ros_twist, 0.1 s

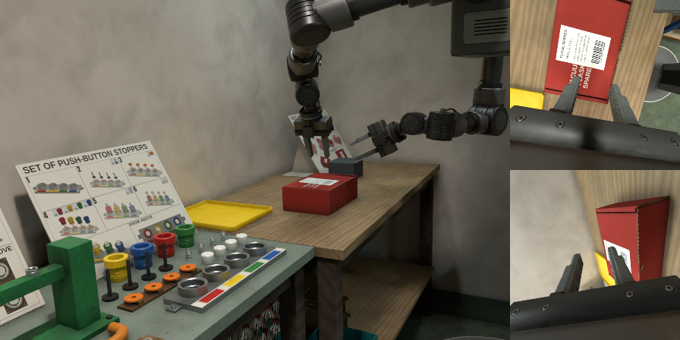R 456 -69 917, 90 -2 -43, -43 1 -90, 40. L 530 80 925, -1 -34 -94, -100 3 0, 45. Base. Camera -69 1464 1160, 51 -84 -18, -86 -51 -5

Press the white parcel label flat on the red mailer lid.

finished: true
